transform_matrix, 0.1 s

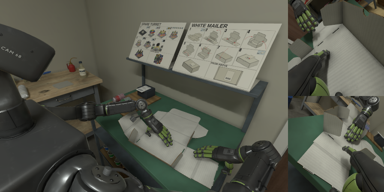R 511 -399 898, 2 10 -99, 2 99 10, 96, tips 16 18 106, 26 140 100, 4 149 106, -17 142 101, -37 122 87. L 527 -65 877, 2 5 -100, 1 100 5, 96, tips 16 -18 106, 26 -140 100, 4 -151 103, -17 -142 101, -37 -121 87. Base. Camera -4 -370 1501, 72 50 -48, 57 -82 -1
right matrix: -0.999 0.025 0.024 0.511 0.027 0.995 0.098 -0.399 -0.022 0.099 -0.995 0.898; gripper: 0.096; thumb: 0.016 0.018 0.106; index: 0.026 0.140 0.100; middle: 0.004 0.149 0.106; ring: -0.017 0.142 0.101; little: -0.037 0.122 0.087
left matrix: -1.000 0.008 0.021 0.527 0.009 0.999 0.050 -0.065 -0.021 0.051 -0.999 0.877; gripper: 0.096; thumb: 0.016 -0.018 0.106; index: 0.026 -0.140 0.100; middle: 0.004 -0.151 0.103; ring: -0.017 -0.142 0.101; little: -0.037 -0.121 0.087
base: 0.000 0.000 0.000

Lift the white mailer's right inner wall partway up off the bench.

right matrix: -0.999 0.023 0.024 0.513 0.025 0.997 0.074 -0.403 -0.022 0.075 -0.997 0.874; index: 0.027 0.140 0.100; middle: 0.005 0.149 0.106
left matrix: -1.000 0.005 0.002 0.525 0.005 0.997 0.080 -0.062 -0.002 0.080 -0.997 0.858; thumb: 0.016 -0.018 0.107; middle: 0.002 -0.141 0.112; ring: -0.017 -0.141 0.101
